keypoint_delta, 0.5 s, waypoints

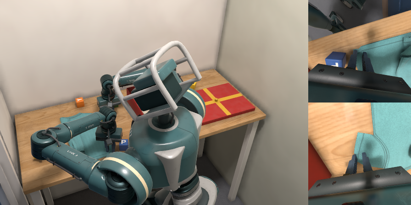R -214 1019 1200, -1 100 0, -91 -1 -42, 17. L -183 1019 958, -1 100 0, -100 -1 8, 16. Base. Camera 1033, 1 61 79, 100 -2 0

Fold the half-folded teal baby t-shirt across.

R493503498491500494509500503 L492503501510500498491500500 B500500500
